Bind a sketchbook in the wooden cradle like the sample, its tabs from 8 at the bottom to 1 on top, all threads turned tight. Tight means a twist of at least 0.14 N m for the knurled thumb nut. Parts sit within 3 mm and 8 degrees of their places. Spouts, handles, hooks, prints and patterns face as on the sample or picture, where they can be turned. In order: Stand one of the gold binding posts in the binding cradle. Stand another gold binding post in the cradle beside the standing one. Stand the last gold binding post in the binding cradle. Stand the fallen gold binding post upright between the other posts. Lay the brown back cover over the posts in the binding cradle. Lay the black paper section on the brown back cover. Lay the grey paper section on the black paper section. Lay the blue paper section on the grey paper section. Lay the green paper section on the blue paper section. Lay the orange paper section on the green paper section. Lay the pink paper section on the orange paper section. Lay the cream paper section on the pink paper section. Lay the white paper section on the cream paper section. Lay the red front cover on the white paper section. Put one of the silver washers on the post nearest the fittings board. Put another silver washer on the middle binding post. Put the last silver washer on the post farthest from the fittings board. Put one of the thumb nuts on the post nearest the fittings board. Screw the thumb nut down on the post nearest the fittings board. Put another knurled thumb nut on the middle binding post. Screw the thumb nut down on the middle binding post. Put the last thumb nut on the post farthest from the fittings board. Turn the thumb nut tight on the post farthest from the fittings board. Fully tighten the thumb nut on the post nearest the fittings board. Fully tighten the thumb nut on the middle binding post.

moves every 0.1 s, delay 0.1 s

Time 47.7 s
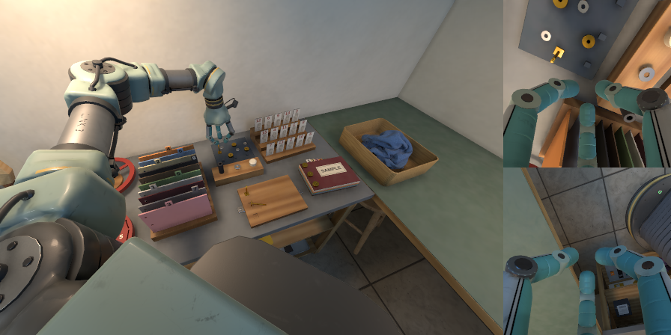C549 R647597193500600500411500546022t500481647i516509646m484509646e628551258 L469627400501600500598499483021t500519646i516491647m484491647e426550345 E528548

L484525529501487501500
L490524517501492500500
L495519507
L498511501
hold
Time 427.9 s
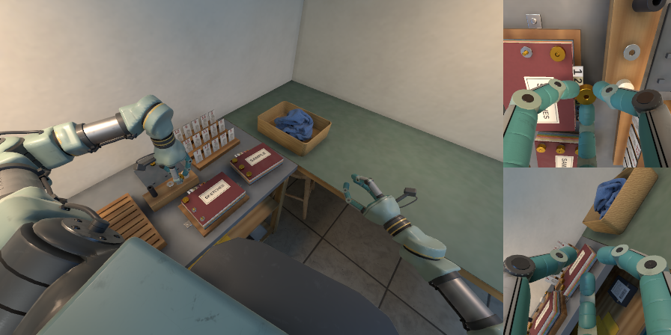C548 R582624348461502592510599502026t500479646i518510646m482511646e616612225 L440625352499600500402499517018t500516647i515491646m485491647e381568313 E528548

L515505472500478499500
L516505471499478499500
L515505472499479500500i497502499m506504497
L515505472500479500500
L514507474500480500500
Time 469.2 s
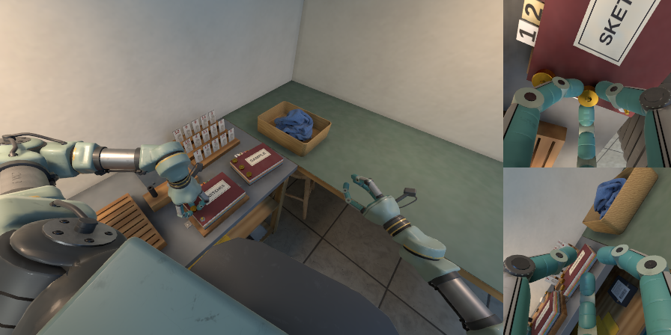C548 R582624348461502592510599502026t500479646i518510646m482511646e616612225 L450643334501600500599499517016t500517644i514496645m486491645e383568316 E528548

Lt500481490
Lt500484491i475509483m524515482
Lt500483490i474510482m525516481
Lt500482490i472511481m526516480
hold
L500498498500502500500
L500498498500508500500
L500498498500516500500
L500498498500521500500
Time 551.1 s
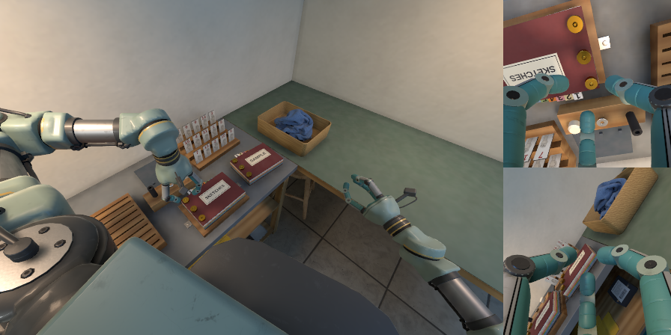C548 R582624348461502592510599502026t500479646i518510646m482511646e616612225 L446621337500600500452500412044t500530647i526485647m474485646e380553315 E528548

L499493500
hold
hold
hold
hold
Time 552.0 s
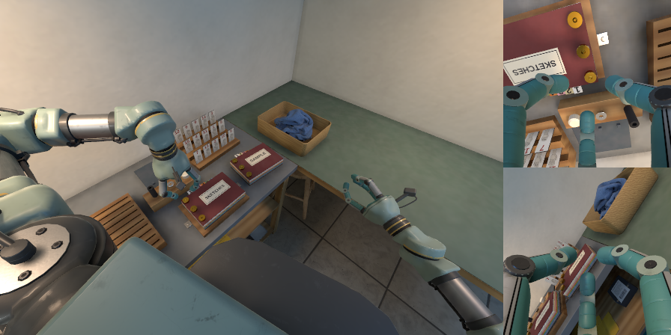C548 R582624348461502592510599502026t500479646i518510646m482511646e616612225 L446619338500600500452500412044t500530647i526485647m474485646e380552315 E528548

done
